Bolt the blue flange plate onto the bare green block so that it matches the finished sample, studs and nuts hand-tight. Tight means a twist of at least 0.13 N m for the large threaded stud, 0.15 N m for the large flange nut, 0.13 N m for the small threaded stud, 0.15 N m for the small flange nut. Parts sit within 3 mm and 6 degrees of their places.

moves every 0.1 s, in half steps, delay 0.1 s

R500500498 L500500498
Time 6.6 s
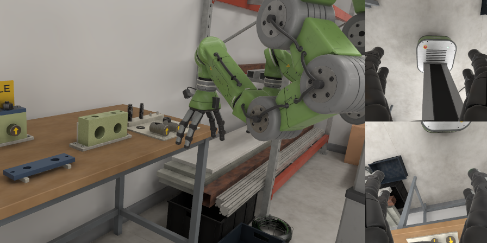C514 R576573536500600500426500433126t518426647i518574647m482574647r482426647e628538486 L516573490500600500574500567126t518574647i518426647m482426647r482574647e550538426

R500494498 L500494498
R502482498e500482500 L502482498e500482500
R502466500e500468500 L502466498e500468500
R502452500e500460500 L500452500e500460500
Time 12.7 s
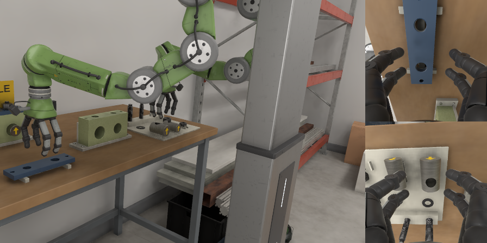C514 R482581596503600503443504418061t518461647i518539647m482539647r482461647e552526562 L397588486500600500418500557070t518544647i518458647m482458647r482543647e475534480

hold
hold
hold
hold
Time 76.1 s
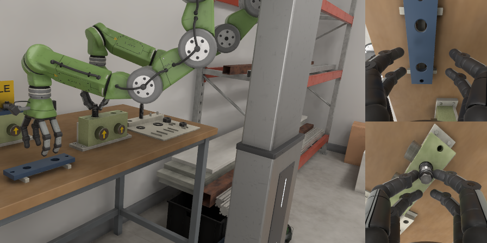C514 R421570555499600500400500507019t518483647i518518647m482513645r482486645e497521558 L397588486500600500418500557070t518544647i518458647m482458647r482543647e474534481

R515498497500580500500i500488496m500494498r500506498
R509498498500544500500i500489496m500497499r500503499
R504498499500514500500
Rt500506498i500491498m500502501r500498501
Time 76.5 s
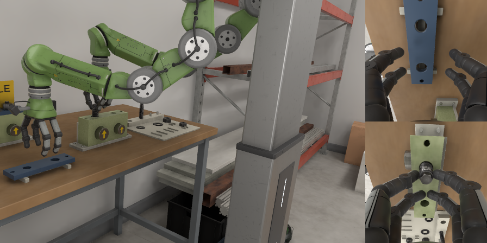C514 R423570554500600500414500552019t518483647i518518647m482508644r482492643e499524557 L397588486500600500418500557070t518544647i518458647m482458647r482543647e474534481

R502498500500500500500t500504498i500493498m500504501r500496501
hold
hold
R503498503500494500500t500504499i500495498
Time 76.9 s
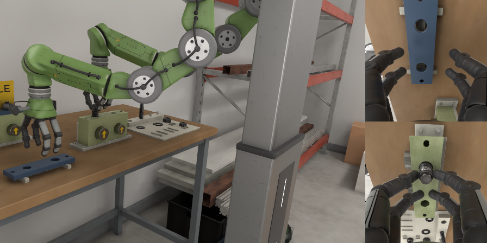C514 R423570554500600500415500552019t518482647i518518647m482512645r482488644e499524557 L398588486500600500418500557070t518544647i518458647m482458647r482543647e474534481

R502498502500480500500t500501500i500498500m500499500r500501500
R495498503500442500500t500499500i500501500m500499500r500501500
R489498504500406500500t500499500i500501500m500501500r500499500
R487498501500388500500t500498500i500502500m500502500r500498500
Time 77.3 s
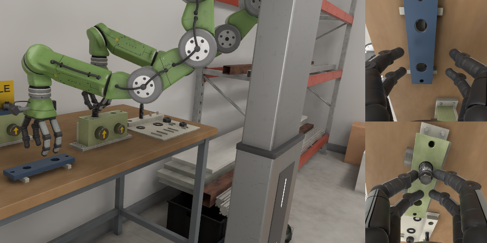C514 R422570555500600500403500525022t518481647i518519647m482511645r482488645e498523557 L398588486500600500418500557070t518544647i518458647m482458647r482543647e474534481

R486498499500384502500t500498500i500503500m500503500r500497500
R487498495500384502500t500497500i500504500m500504500r500496500
R489498494500384500500i500502500m500505501r500496501
R492498488500382500500m500505501r500495501
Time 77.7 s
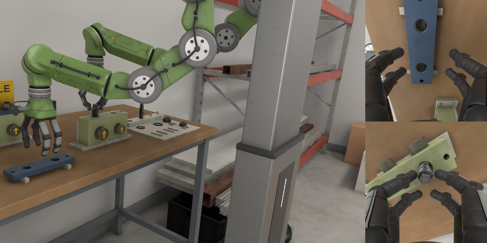C514 R419570554500600500417500444028t518478647i518522647m482515645r482485645e496519557 L397588486500600500418500557070t518544647i518458647m482458647r482543647e474534481

R493498486500382502500m500505501r500495501
R497498483500382502500t500501499m500504501r500496501
R501496484502384500500r500497501
R505498485502384500500
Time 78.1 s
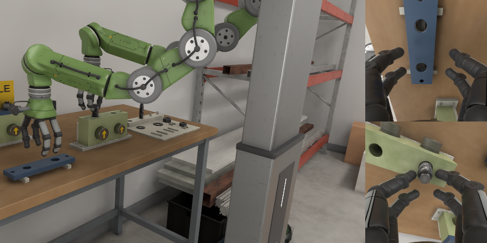C514 R417570551500600500489499401028t518478647i518522647m482520646r482480646e494516556 L397588486500600500418500557070t518544647i518458647m482458647r482543647e474534481

R507498485500382500500
R511500486500384500500
R513498486500384502500
R519498490500382500500
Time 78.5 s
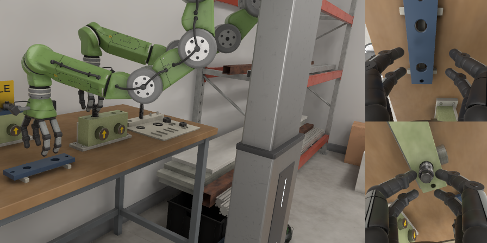C514 R418570548500600500568500426028t518479646i518522647m482521646r482479646e494515555 L397588486500600500418500557070t518544647i518458647m482458647r482543647e474534481

R520498492500382500500
R519498496500384500500
R520498500500384500500
R520498504500384500500
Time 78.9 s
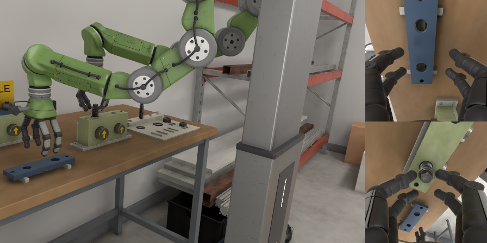C514 R421569546500600500600500504028t518479646i518522647m482521646r482479646e497516554 L398588486500600500418500557070t518544647i518458647m482458647r482543647e474534481

R519500508500386500500
R516500510500402500500
R512498509500426502500
R507498506500458502500
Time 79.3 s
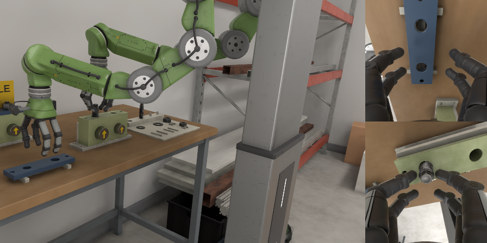C514 R424570548500600500570500572028t518479646i518522647m482521646r482479646e501516555 L398588486500600500418500557070t518544647i518458647m482458647r482543647e474534481

R503498503500484500500
R502498500
hold
Rt500502500i500496499m500498500r500502500
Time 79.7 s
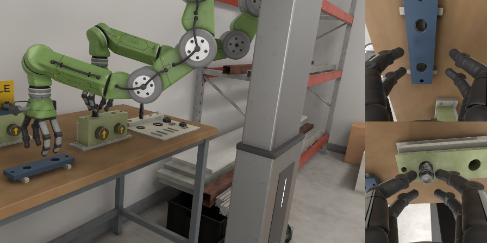C514 R424570548500600500560500580028t518479646i518522647m482521646r482479646e501516555 L397588486500600500418500557070t518544647i518458647m482458647r482543647e474534481

R504498499500504500500t500504500i500494499m500496500r500504500
R504498499500510500500i500494499r500504500
R500498498500528500500t500504500i500496500m500496500r500504500
R497498495500550500500t500509497i500486495m500488495r500513495
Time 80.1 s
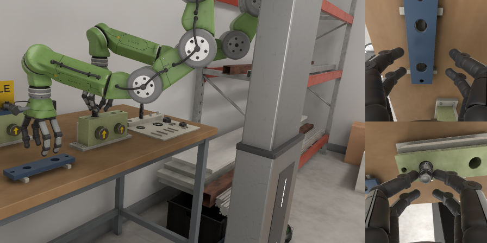C514 R424570548500600500564500577021t518481646i518518647m482518646r482482646e501516555 L398588486500600500418500557070t518544647i518458647m482458647r482543647e474534481

R493498492500580500500t500518491i500472486m500474487r500526487
R489500494500604500500t500523488i500465480m500470483r500530483
R487498495500616500500t501520490i500469483m500482490r500517490
R486496499500620502500t501521491i500469485m500483492r500517492
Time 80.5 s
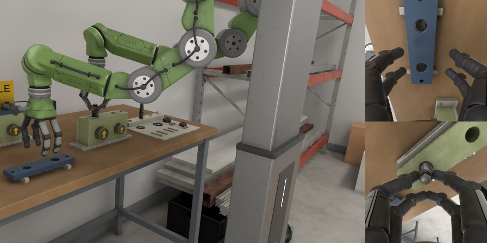C514 R422570547500600500597500524017t518484645i518516646m482505641r482495641e499516554 L397588486500600500418500557070t518544647i518458647m482458647r482543647e474534481

R485496503500622502500t501520491i500470485m500484492r500516492
R486496507500620500500m500484492
R487498512500620500500t500518493i500472487m500486493r500515493
R491498514500620500500t500517493i500474488m500487494r500513494
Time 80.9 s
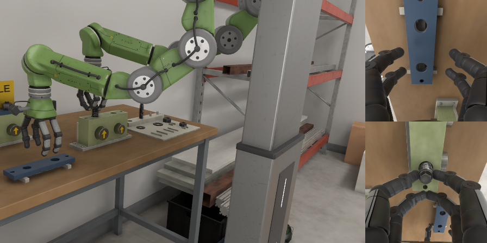C514 R418570547500600500580500440017t519484645i518517646m482505642r482495642e496516554 L397588486500600500418500557070t518544647i518458647m482458647r482543647e474534481

R495496515500622500500m500488494r500512494
R497498516500620500500t500515494i500477490m500490495r500510495
R501498516500618500500t500514495i500479491m500492496r500508496
R506498520500620500500t500512495i500480492m500493497r500507497
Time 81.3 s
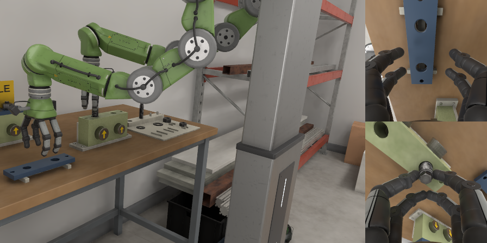C514 R416570551500600500505500400018t518483646i518517646m482506642r482495642e494516555 L397588486500600500418500557070t518544647i518458647m482458647r482543647e475534481

R510498519500622500500i500481493m500494498r500506498
R513498515500616500500t500511496i500482493m500495498r500505498
R512498511500600500500i500483494m500496498r500504498
R511498506500578500500t500510496i500484494r500503498
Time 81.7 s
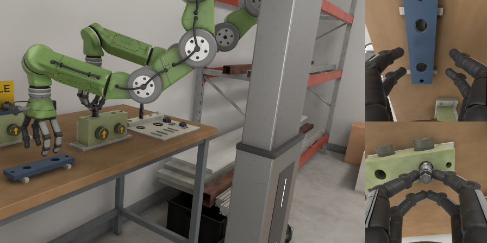C514 R418570554500600500428500431018t518483646i518517646m482506643r482494643e495518557 L398588486500600500418500557070t518544647i518458647m482458647r482543647e475534481

R509498504500546500500i500485495m500497499r500502499
Rt500509497i501486495m500498499r500502499
Rr500502499
Ri500487495m500499499
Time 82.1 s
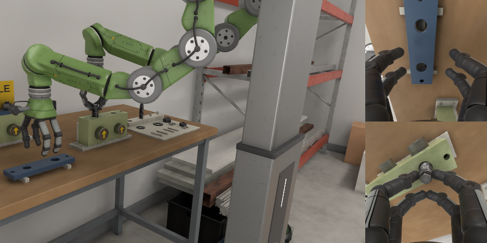C514 R419570555500600500411500454018t518483646i518517647m482507643r482493643e496519557 L398588486500600500418500557070t518544647i518458647m482458647r482543647e474534481

R504498501500502500500t501511496i500483493m500495498r500505498
R503498503500506500500t501520491i500472486m500484491r500516491
R503498503500510500500t501527486i500462478m500474484r500526484
R506498501500520500500i500462477m500475484r500525484
R508498502500528502500t501528486i500461477m500474484r500526484
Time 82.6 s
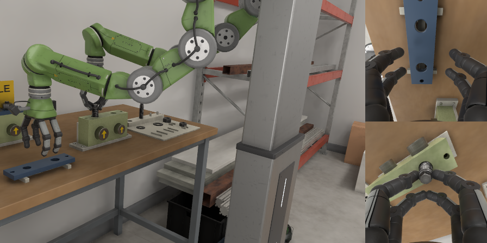C514 R419570555500600500410500457017t518483646i518516646m482505642r482495642e495519557 L397588486500600500418500557070t518544647i518458647m482458647r482543647e474534481

R508498502500532502500t501528485
R508498502500534500500
R508498502500536500500
R508496502500534500500
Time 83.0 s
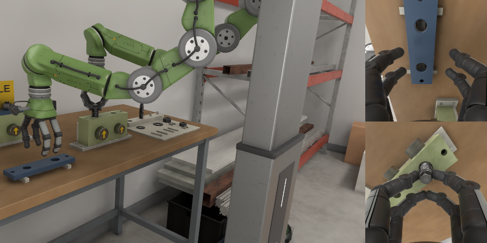C514 R420570555500600500403500477017t518484646i518516646m482505642r482495642e497521557 L398588486500600500418500557070t518544647i518458647m482458647r482543647e474534481

R508496502500534500500
R508498502500536500500
R508498502500536500500
R508496502500532500500
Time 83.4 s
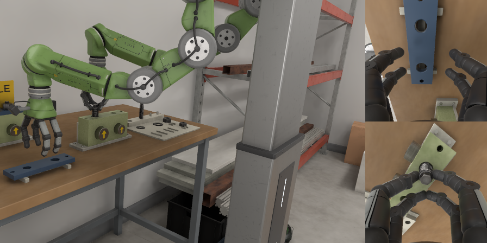C514 R421570555500600500400500502016t517484646i518516646m482505642r482495642e497522557 L397588486500600500418500557070t518544647i518458647m482458647r482543647e474534481

R505498503500520500500
hold
R503498505500504500500
hold
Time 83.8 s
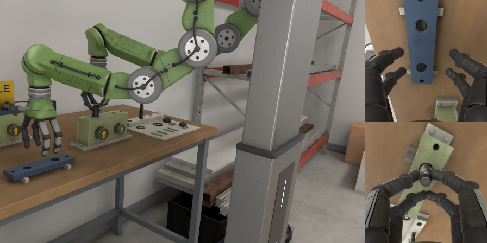C514 R422570555500600500401500516015t518484646i518515646m482505642r482495642e498522557 L397588486500600500418500557070t518544647i518458647m482458647r482543647e474534481

hold
R504498501
hold
R503498503
hold
Rt500523489i500467482m500478487r500522487
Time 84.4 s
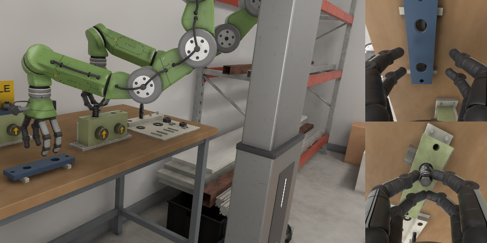C514 R422570554500600500402500517015t518484646i518515646m482505642r482495642e498522557 L397588486500600500418500557070t518544647i518458647m482458647r482543647e474534481

Rt500510496i500485494m500490495r500510495
R503498507t500499500i500500501m500501500r500499500
Rt500499500i500501500m500502500r500498500
R503496505t500499500i500501500m500503500r500498500
R503482503t500499500i500502500r500498500
R505460505500498502500t500497499i500504499m500505500r500495500
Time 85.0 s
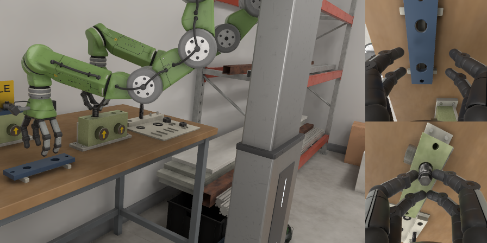C514 R422570555500600500402500518021t519481646i518517647m482508643r482492643e498522558 L398588486500600500418500557070t518544647i518458647m482458647r482543647e474534481

R510452519500488502500t500495499i500506499m500511502r500489502
R516458538500476500500t500497500i500504500m500512503r500488503
R526478571500458498500m500509503r500491503
R534498599500442498500m500505502r500495502
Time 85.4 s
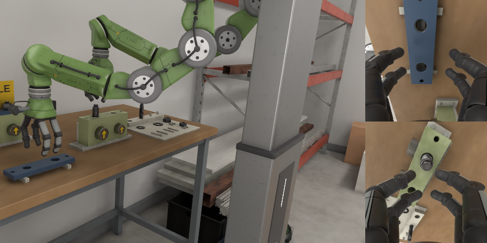C514 R423562559499600500400499509030t518477646i518522646m482517644r482483644e498521559 L397588486500600500418500557070t518544647i518458647m482458647r482543647e474534481

R541514615500432498500m500503501r500497501
R540518619500430500500
R542522619502428500500
R540520619502428500500
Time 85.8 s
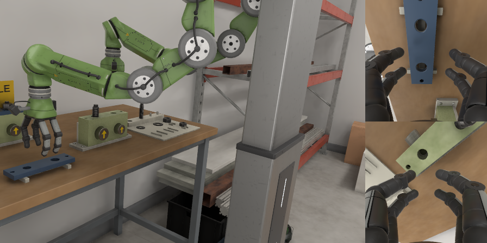C514 R431563582499600499407499463030t518477646i518523647m482522646r482478646e504523569 L398588486500600500418500557070t518544647i518458647m482458647r482543647e474534481

R540520617502428498500r500499500
R540520617502430498500
R542522619502428500500
R540522617500428500500
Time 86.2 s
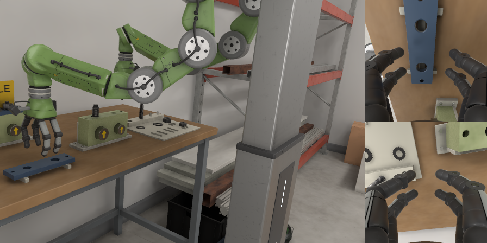C514 R439568607500600500438500422030t518477646i518523647m482522646r482477646e509524579 L398588486500600500418500557070t518544647i518458647m482458647r482543647e474534481

R539520613502432500500
R538518608502436500500
R531514584502448500500
R520508558502464500500
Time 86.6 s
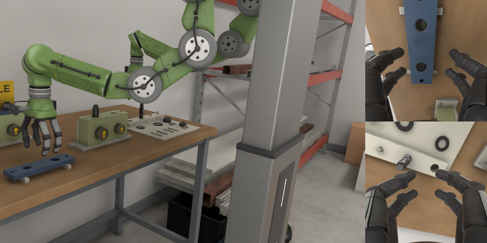C514 R447573631500600499484499401030t518477646i518523647m482522646r482477646e512521590 L398588486500600500418500557070t518544647i518458647m482458647r482543647e474534481

R512504529502480500500
hold
hold
hold
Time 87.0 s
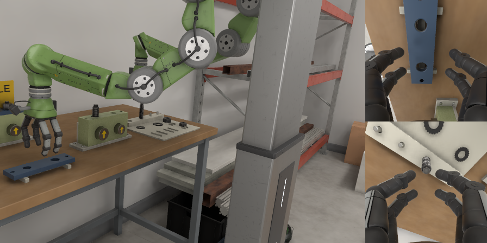C514 R450574639500600499502499400030t518477646i518523647m482522646r482477646e512520594 L398588486500600500418500557070t518544647i518458647m482458647r482543647e474534481

hold
R502498500
R502506500
R500524500
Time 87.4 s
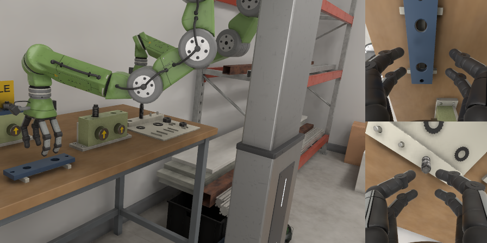C514 R450574639500600500501500400030t518477646i518523647m482522646r482477646e512520594 L398588486500600500418500557070t518544647i518458647m482458647r482543647e474534481

R498540500
R500546498
R502536498
R502518498
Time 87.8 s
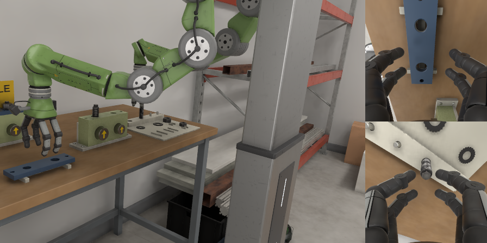C514 R449583639500600499501499400030t518477646i518523647m482522646r482477646e512522594 L398588486500600500418500557070t518544647i518458647m482458647r482543647e474534481

hold
hold
hold
Rt500503500i500495500m500497500r500504500
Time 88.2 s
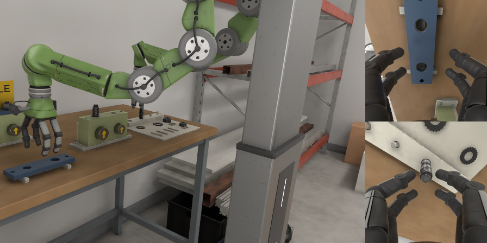C514 R449584639500600500501500400030t518477646i518523647m482522646r482477646e512522594 L398588486500600500418500557070t518544647i518458647m482458647r482543647e474534481

Rt500509500i500490500m500491500r500510500
Rt500501500i500497499m500497500r500503500
R504498499t500510497i500485494m500485495r500515495
Rt500519492i500472486m500473487r500527487
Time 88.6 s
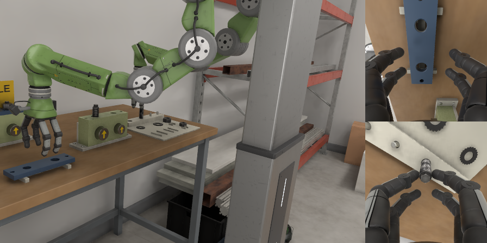C514 R449584639500600500501500400019t518482646i518516646m482517646r482483646e512522594 L398588486500600500418500557070t518544647i518458647m482458647r482543647e474534481

Rt500527486i500463478m500464478r500536478
Ri500465479m500475484r500526484
Rt500526486i500465479m500475485
hold
Rt500526487
hold
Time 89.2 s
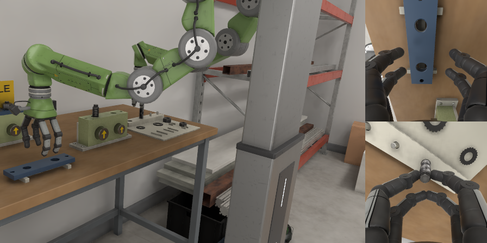C514 R449584639500600500501500400013t518485645i518513645m482505642r482495642e512523593 L398588486500600500418500557070t518544647i518458647m482458647r482543647e474534481

hold
R502474498
R502450498500498500500t500524488i500466481m500477486r500524486
R501434488500484500500
R500432473500464500500
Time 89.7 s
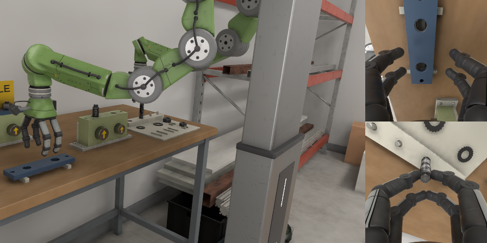C514 R449578639500600500503500400013t519485645i518514645m482505642r482495642e512522593 L398588486500600500418500557070t518544647i518458647m482458647r482543647e474534481

R496442454500432500500t500523488i500467481m500478487r500523486
R491458437500406498500
R491468428500394498500t500523489i500467482r500522487
R491468427500392498500
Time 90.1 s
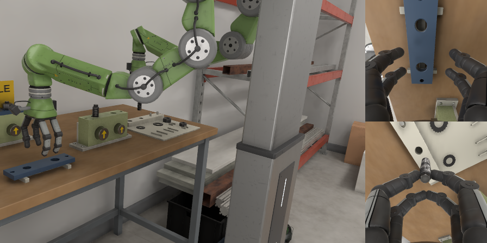C514 R448567628499600500554501416013t519485645i518514645m482505642r482495642e513519589 L398588486500600500418500557070t518544647i518458647m482458647r482543647e474534481

R491470427500392498500
R491470427500392498500
R491470427498392498500
R493468429498392500500
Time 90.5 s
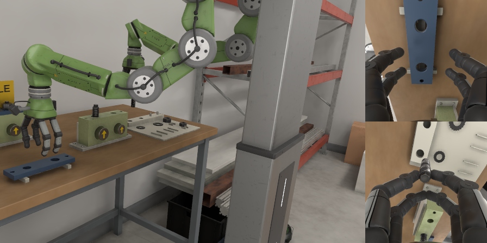C514 R445561613500600501598500480013t519485646i518513645m482505642r482495642e513516581 L398588486500600500418500557070t518544647i518458647m482458647r482543647e474534481

R491470428498392500500
R491474427500392500500
R491478427500390500500
R491482427500392498500e500468471 Le498502500
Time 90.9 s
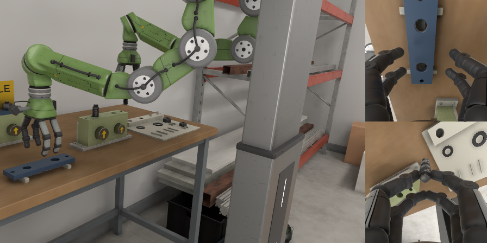C514 R442555597500600501583500556013t519485646i518513645m482505642r482495642e514511575 L398588486500600500418500557070t518544647i518458647m482458647r482543647e474534481

R492488425500392498500
R492494425500392500500
R493498427498396500500
R492498433498404500500
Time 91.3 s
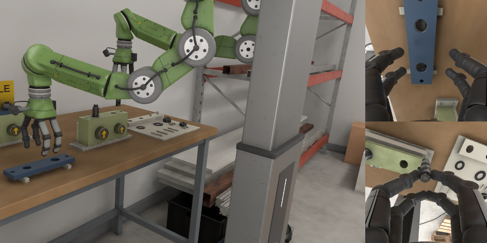C514 R440554581500600501517499599013t519485646i518513645m482505642r482495642e515506568 L397588486500600500418500557070t518544647i518458647m482458647r482543647e474534481

R495502448498426500500
R497504465500450500500
R501504484500474502500
R503500497
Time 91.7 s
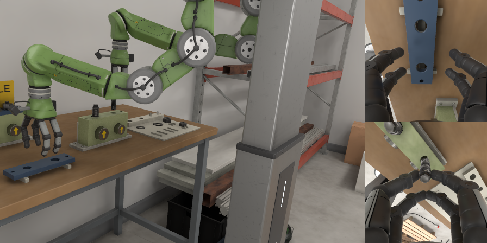C514 R438555571501600501469499595013t519485646i518513645m482505642r482495642e514503564 L397588486500600500418500557070t518544647i518458647m482458647r482543647e474534481

hold
hold
R504498501500500500500
hold
R504500501
